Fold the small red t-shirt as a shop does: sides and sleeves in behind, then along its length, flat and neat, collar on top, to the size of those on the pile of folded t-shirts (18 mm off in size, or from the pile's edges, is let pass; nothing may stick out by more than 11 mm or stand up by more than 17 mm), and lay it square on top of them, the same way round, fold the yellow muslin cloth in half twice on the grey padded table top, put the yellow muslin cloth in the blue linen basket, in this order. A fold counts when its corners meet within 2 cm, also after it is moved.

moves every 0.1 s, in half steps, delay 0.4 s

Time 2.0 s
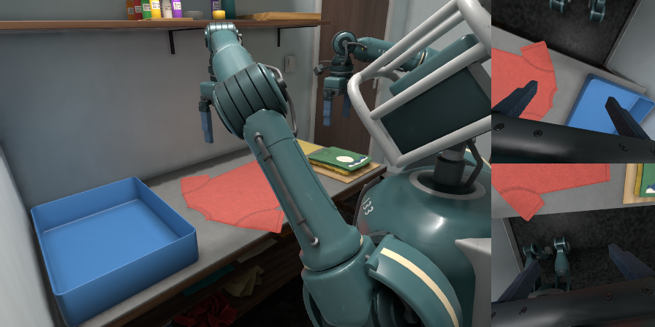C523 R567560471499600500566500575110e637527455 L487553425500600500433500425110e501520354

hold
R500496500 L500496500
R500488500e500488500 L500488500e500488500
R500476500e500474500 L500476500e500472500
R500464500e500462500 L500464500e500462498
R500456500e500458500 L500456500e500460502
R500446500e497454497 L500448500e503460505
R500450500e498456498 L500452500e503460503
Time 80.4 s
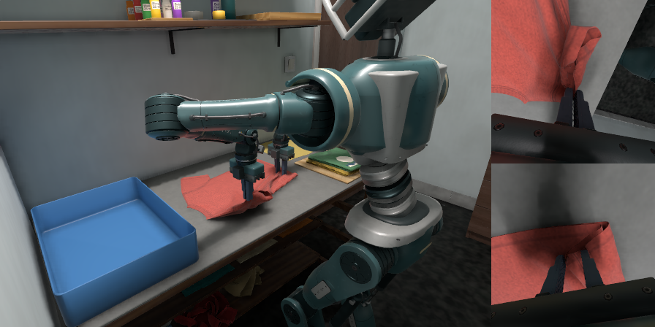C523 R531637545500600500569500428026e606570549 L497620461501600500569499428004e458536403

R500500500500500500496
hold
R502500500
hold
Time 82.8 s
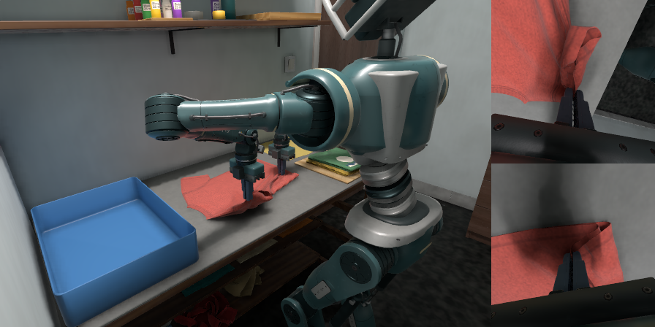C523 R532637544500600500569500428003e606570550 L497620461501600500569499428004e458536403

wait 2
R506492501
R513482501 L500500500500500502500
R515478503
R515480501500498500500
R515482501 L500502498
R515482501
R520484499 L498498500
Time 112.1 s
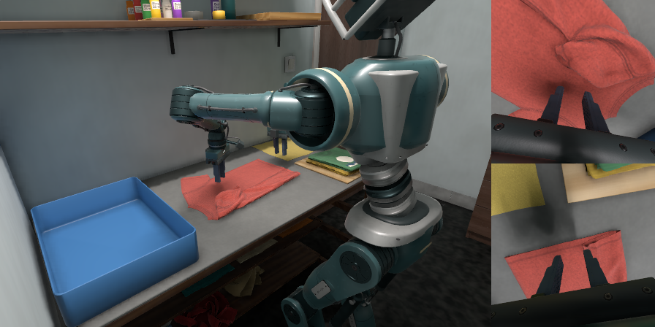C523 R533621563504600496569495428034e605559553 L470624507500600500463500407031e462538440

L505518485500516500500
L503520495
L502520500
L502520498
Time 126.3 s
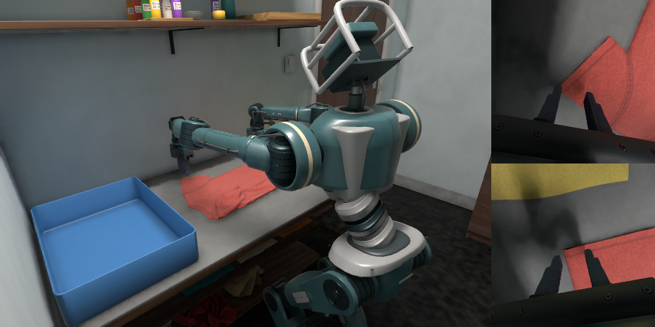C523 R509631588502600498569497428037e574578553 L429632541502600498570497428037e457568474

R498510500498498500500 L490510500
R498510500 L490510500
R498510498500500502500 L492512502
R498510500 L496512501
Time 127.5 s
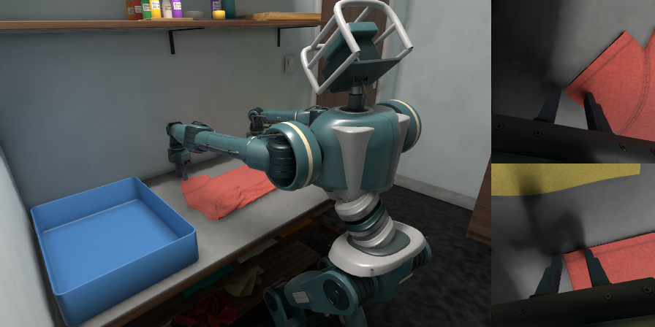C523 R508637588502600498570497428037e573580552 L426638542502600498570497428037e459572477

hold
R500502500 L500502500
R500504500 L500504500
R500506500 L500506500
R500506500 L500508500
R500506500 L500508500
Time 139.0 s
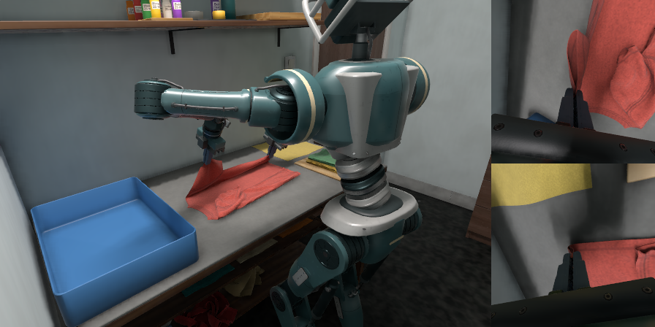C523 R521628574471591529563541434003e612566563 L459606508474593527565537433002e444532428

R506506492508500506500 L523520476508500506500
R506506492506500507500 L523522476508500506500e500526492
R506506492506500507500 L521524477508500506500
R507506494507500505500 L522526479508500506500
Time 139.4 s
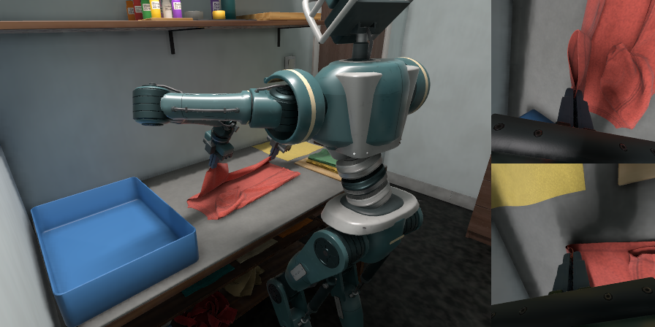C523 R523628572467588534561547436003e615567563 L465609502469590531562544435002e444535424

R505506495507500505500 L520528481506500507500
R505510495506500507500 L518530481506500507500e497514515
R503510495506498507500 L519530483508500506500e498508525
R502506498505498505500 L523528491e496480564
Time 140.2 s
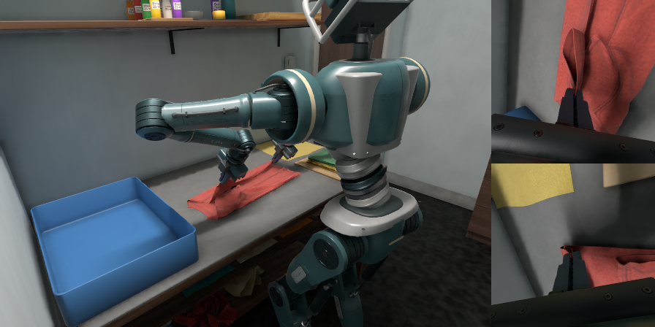C523 R526631569459581542556559442003e621571561 L474620492460582541557557441002e444543426

hold
hold
L500500500500500502500
hold
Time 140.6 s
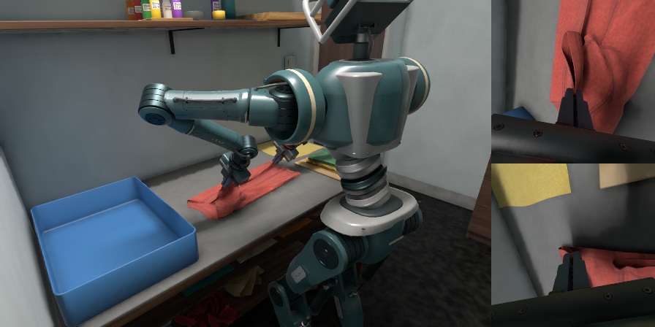C523 R526633569457579544555562444003e622572561 L475623491459581542556559442002e444536436

hold
hold
hold
hold
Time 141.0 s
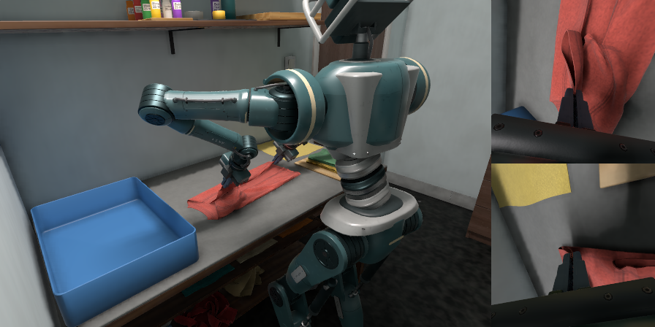C523 R526633569456578544555562444003e622573561 L475623491459581542556559442002e444536436

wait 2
L498500500
R500500502 L497500505 B499500501
R502500508500502500500 L496500511 B497499503
R503500514500504500500 L496500517500502500500 B494499506
R502500518500504500500 L495500524500504500500 B492498508
R503498522500504500500 L493500530500506500500 B489497510
R504498526500504500500 L492498535500506500500 B488497512
R505500530500506500500 L490498537500506500500 B487497514
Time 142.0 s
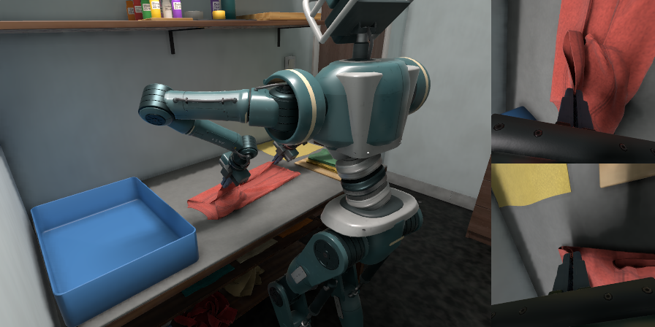C523 R526633569457579544555562444003e622572560 L475623492458581542556559442002e444536436

R503500532502506500500 L489500540500506500500e504488526 B486497514
R503500532500506500500 L487500544500506500500e505486530 B485497514
R505498532500506500500 L489500541500506500500e504490526 B486497514
R507498529500506500500 L489500540500506500500e502492520 B487496514
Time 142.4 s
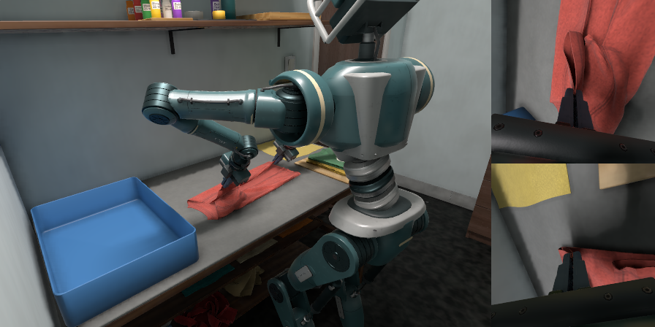C523 R526633569457579544555562443003e622572559 L475622492459581542556559442002e448535432

R505500530500506500500 L490500537500506500500e502492520 B487496514
R504502526500504500500 L493500532 B488497512
R502500520 L492500528502504500500 B490498509
R501500514500504500500 L492502520 B493499507
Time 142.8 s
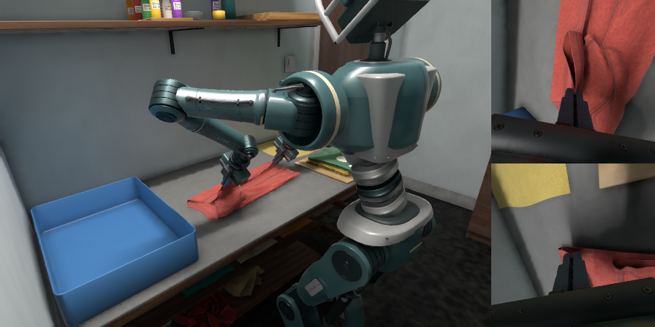C523 R526633569457579544555562443003e622571557 L475622492459581542556559441002e454532427

R503500512 L495500513 B496499505
B498499503
L501500504
R500500500 L500500502
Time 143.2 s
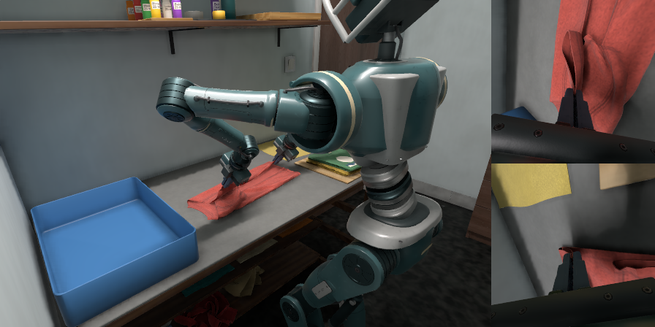C523 R526633569457579544555562444003e623570555 L475622492459581542556559442002e460531423

hold
hold
R500500500
hold
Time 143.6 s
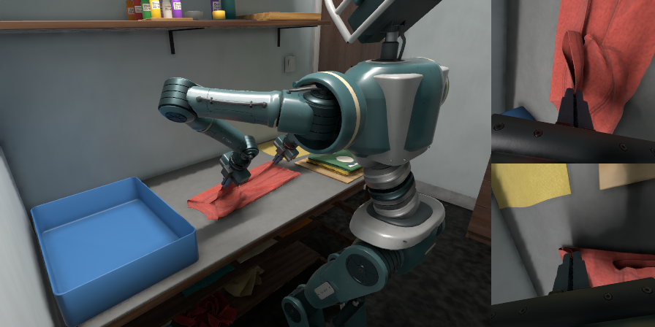C523 R526632569457579544555562443003e623570554 L475622492459581542556559442002e461531422

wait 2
Le496522482
Le494548464
Le493556459
Re500496500 L498498500e498550464
Le500548465
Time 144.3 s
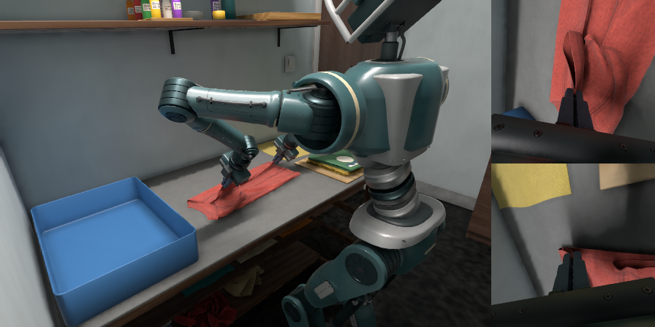C523 R526633569457579544555562443003e622570554 L475622492459581542556559442002e461531422

Le503550469
Le504544470
L498500500502500502500e507542476
Le509544475
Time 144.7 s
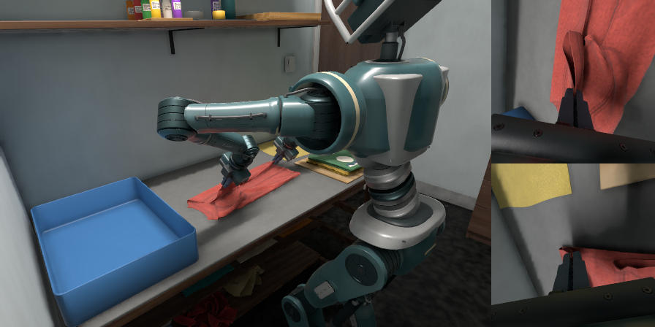C523 R526632569457579544555562443003e622570555 L475622492459581542557559442002e460542414

Le511546477
L500500498e512542481
Le511532485
L498498500
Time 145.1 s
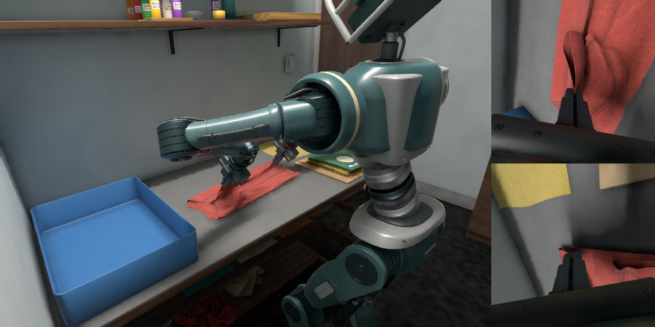C523 R526633569457579544555562443003e622570554 L475623492459581542556559442002e461552408

hold
hold
hold
R503502497 L505506495
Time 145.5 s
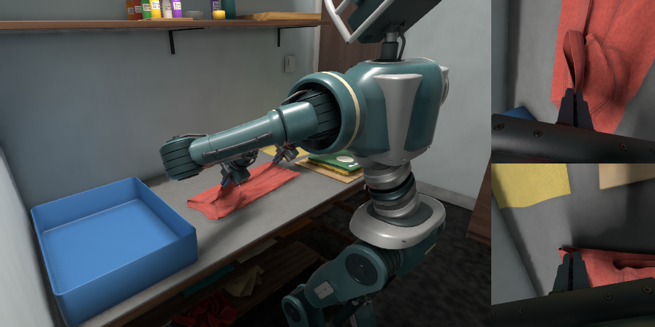C523 R526633569457579544555562443003e622570555 L475623492459581542556559442002e463560404

R505504495502500502500 L510512490498500500500
R506504492 L511516485
R506504492502500502500 L509516488
R506504492503500503500 L509514488
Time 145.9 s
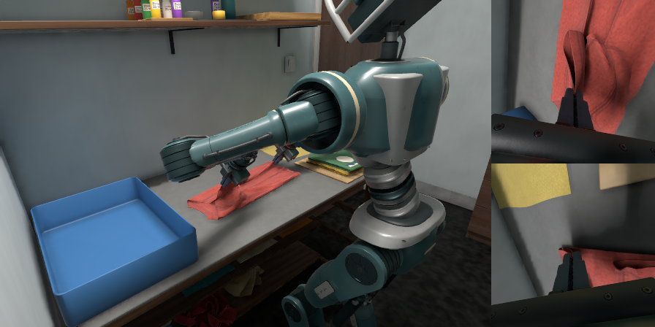C523 R526633569457579544555562443003e622570554 L475622492459581543556559442002e463561403

R506504492503500503500 L509514488
R505504495502500502500 L508516490
R505504495502500502500 L505516495
R505504495502500502500 L503518495
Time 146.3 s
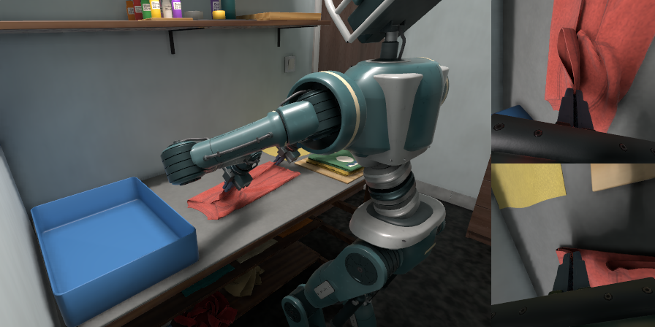C523 R528634568456577545554563444003e624571554 L477626489459581542556559442002e464562402

R505504495502500502500 L505518495
R505502495503500503500 L505518495
R505504497 L503516497
L502510498
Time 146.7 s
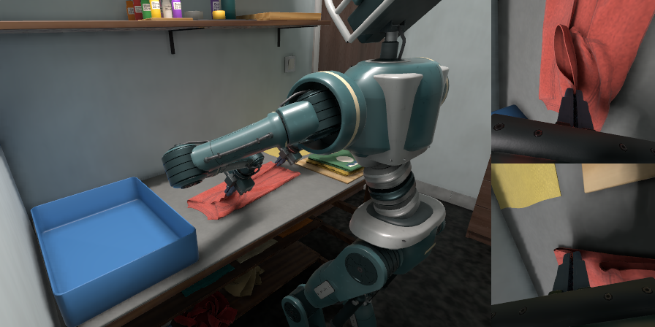C523 R529634566455576547553565445003e625572554 L478629487459581542556559442002e464563402

hold
hold
hold
hold
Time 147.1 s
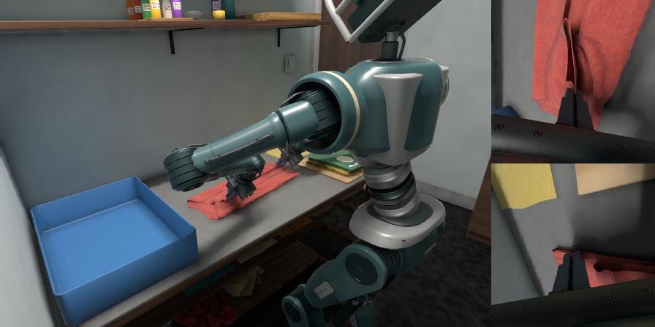C523 R530635565454574548552567446003e627573553 L479633486459581542556559442002e465565402

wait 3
R500498498500500500505 L500498500500500500506
R500496498500500500509 L500496500500500500510
hold
R500498500500500500506 L500498500500500500506
R500498500 L500498500
R502496500 L502494500
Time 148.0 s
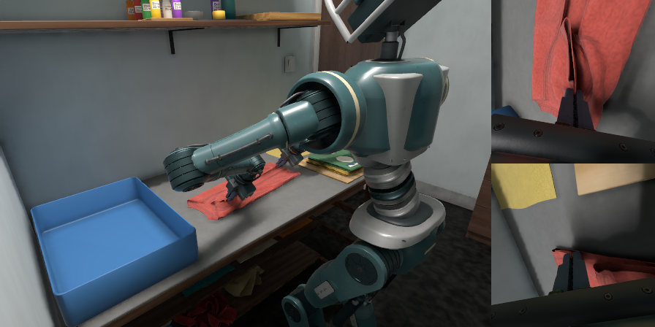C523 R530635565454575548552567446007e627573553 L479633486459581542556558442007e465565401

R505488495 L505486495
R510480490 L510480490
R513478487 L513478487
R513478487 L513476487
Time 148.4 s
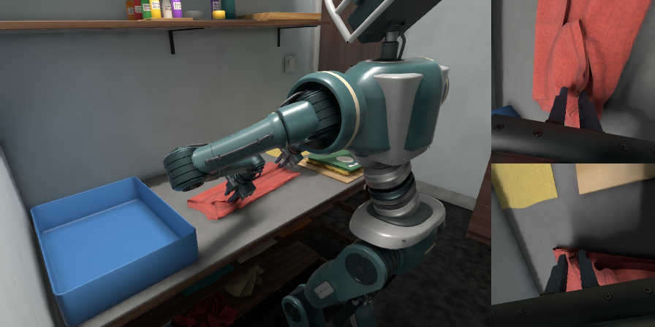C523 R530634565454574548552567446018e627573553 L479632486459581542556558442018e465565401

R513476487 L512476489
R513478485500500498503 L510476490498500500503
R510482490494500493500 L509480494492500494500
R505484495487500487500 L506484499487498487503
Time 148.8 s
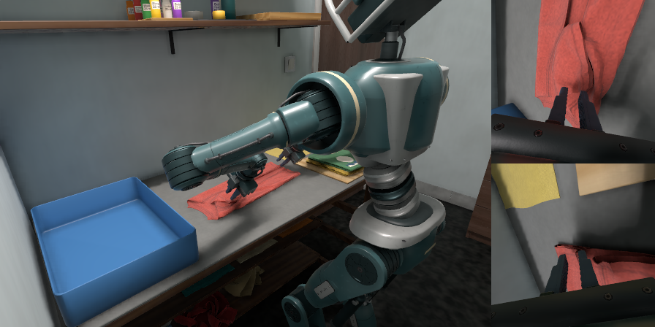C523 R532631563454574548552567446018e629571554 L481628484459581542556559442018e465564400

R503486495482502484500 L505488503484500483500
R503486495482502484504 L507488503482500484500
R505486495482500484500 L506486501484500483500
R505484495481500482500 L506486501484500483505
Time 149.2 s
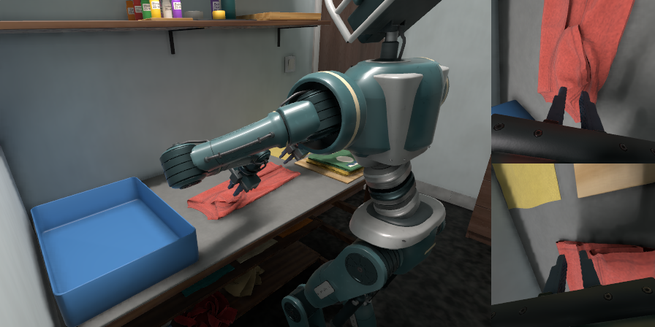C523 R535626560455576547553565445021e631569555 L484623482461583540557556440021e464562399

R505484493481500482500 L504486501482500484500
R505484495482500484505 L505486503482500484500
R505484495482500484500 L507486503484500483500
R503484495484500485500 L506486501484500485500
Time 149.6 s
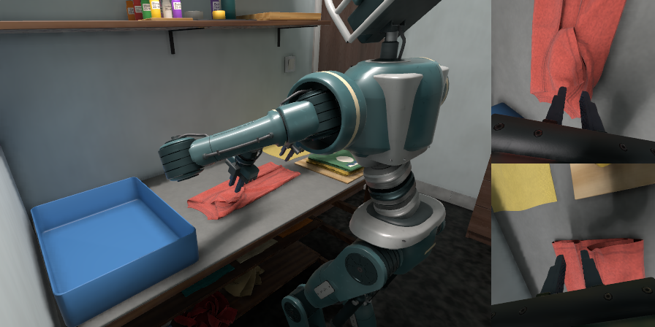C523 R536623559466587536560550438025e628565557 L485620482472591529564540434023e463559402

R501490496490500490500 L502490502
L500496500497500497503
hold
hold
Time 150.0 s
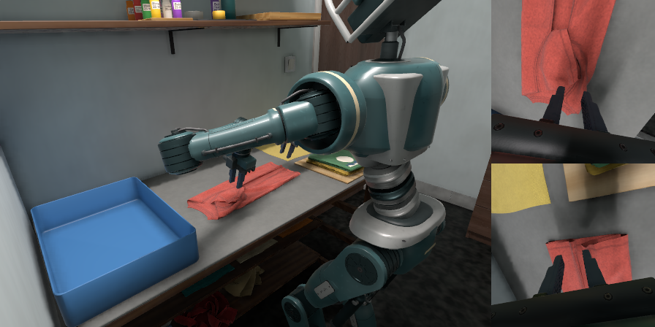C523 R537620558478595523566532432030e624561558 L486617482484597516568523430028e462557406

hold
hold
B502498499
B508492496
